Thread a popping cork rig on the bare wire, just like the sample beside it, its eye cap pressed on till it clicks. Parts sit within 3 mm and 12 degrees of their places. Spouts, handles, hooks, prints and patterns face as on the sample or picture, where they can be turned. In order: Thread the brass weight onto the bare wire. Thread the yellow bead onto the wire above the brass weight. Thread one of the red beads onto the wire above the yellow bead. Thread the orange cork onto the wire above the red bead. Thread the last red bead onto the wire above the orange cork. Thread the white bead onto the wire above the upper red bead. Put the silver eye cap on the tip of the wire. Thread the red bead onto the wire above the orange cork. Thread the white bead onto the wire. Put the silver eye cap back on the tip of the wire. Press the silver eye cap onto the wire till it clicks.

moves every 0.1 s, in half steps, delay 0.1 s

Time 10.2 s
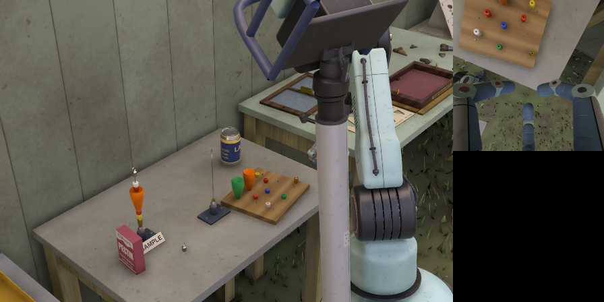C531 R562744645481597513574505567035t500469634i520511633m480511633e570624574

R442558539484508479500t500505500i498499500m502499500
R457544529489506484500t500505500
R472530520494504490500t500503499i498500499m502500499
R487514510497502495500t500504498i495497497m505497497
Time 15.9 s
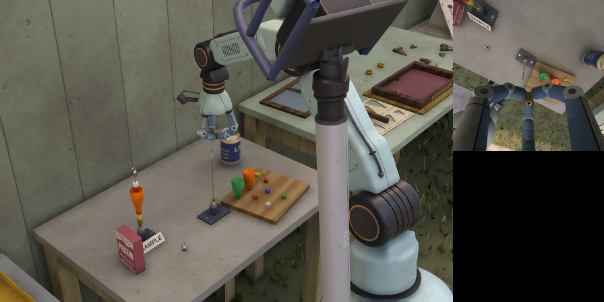C531 R485711621500600500566500575010t500488632i511506632m489506632e538621557

R495500498
hold
hold
hold
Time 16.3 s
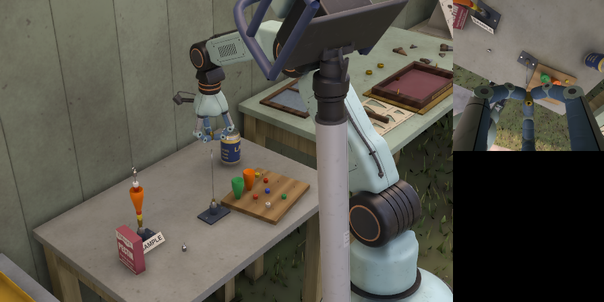C531 R483711620500600500567500575010t500488632i511506632m489506632e537621557

R501514497
R499530494
R499532494
R498528497
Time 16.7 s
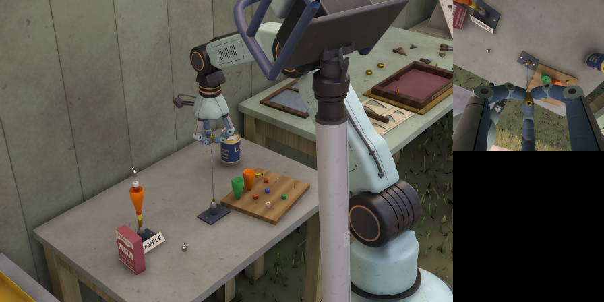C531 R483714620500600500567500575010t500488632i511506632m489506632e536622557

R499524498
R500524500
R500532500
R500548500
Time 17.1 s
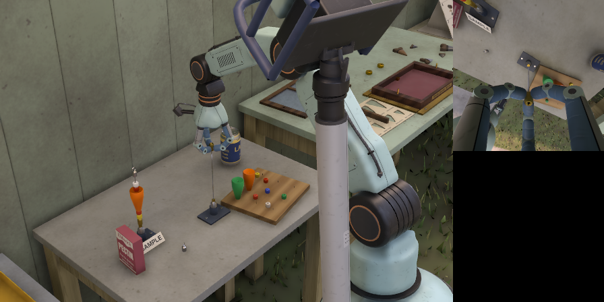C531 R483720619500600500567500575010t500488632i511506632m489506632e535623558

R500566500
R500576500
R500564500
R502544499
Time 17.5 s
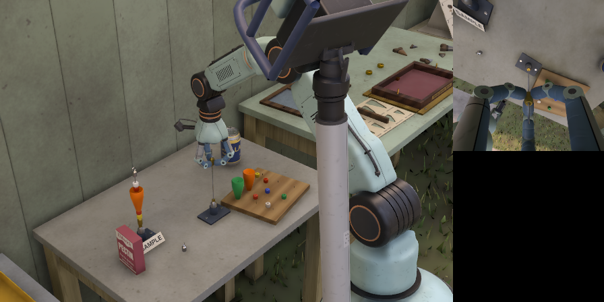C531 R483733619500600500567500575010t500488632i511506632m489506632e532627562

R502522499
R500506500
Ri496497497m503498498
hold
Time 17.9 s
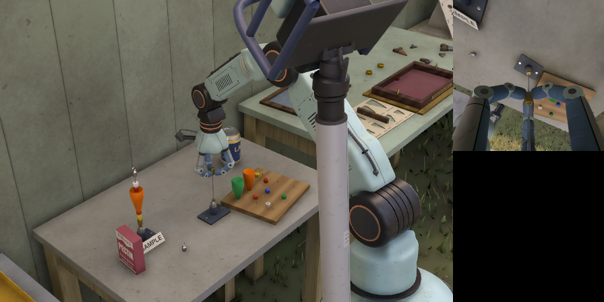C531 R483739619500600500567500575010t500488632i511506632m489506632e531630564

Rt500501499i497498498m502498499
Rt500501500i499500500m501500500
Rt500499500i501501500m499501500
Rt500497500i503502500m498502500
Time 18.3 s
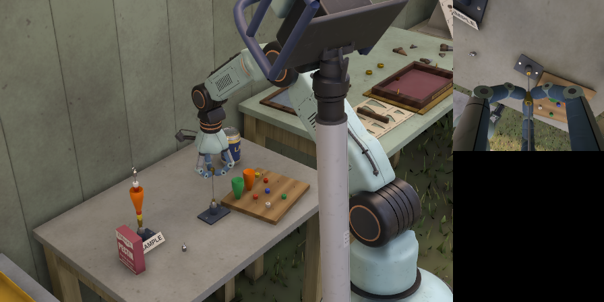C531 R483739619500600500567500575010t500487632i511506633m488506633e531630564

Rt500497500m497502500
Rm498501500
Rt500498500i501501500m499501500
Ri501501500
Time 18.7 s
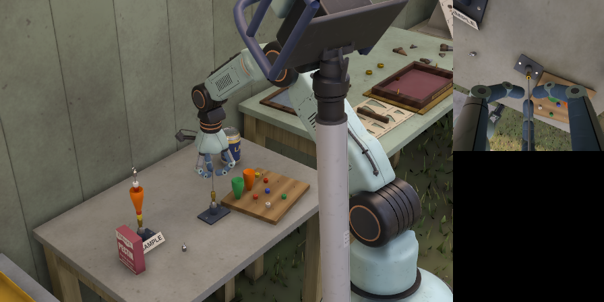C531 R483739619500600500567500575016t500484633i514508633m486508633e531630564

hold
hold
R500484500t500496500i504502500m496502500
R500462500
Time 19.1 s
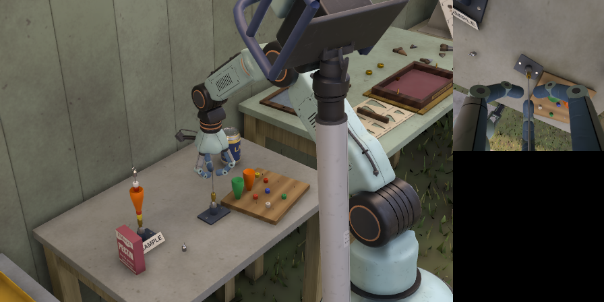C531 R483739619500600500567500575018t500483632i515509633m485508633e531630564

R500436500
R501416502m499501500
R507402508
R515406519
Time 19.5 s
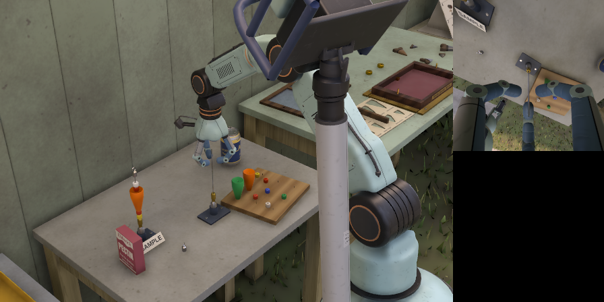C531 R483726619499600500567500575026t500479632i518510633m482510633e534625560

R534438545499502498500
R556472572499504498500
R567498587500506500500
R567508587500506500500
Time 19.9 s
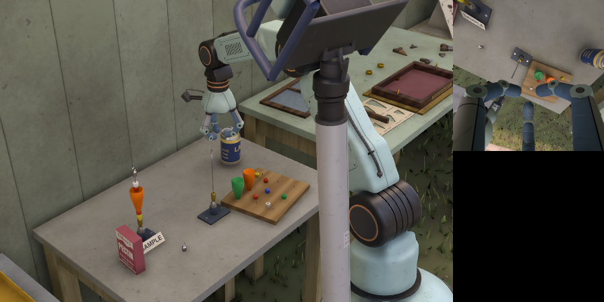C531 R490712629500600500568500574026t500479632i519510633m482510633e539623561

R565524580500506500500
R561540576502506499500
R550562566502508499500
R541580553502508499500
